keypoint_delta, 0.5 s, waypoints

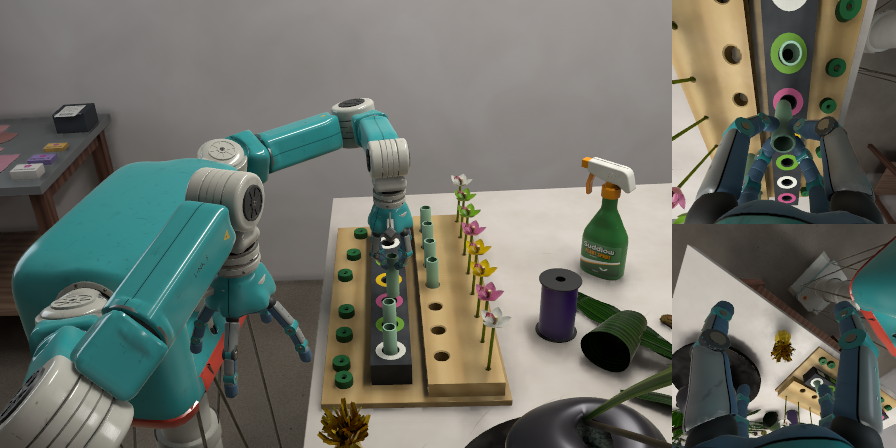R -151 559 715, 0 100 0, 20 0 98, 126, tips 0 -73 123, 72 0 123, 0 72 123, -72 0 123. L 54 717 1165, -1 100 0, -74 -1 -67, 19, tips 0 15 122, 16 0 123, 0 -17 122, -16 0 123. Base. Camera 869, -4 47 88, 100 7 0

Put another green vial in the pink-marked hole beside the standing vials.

R501500500500500499500500499 L491503501511501508489501489t500490494i484500492m500515492r516500492 B500500500
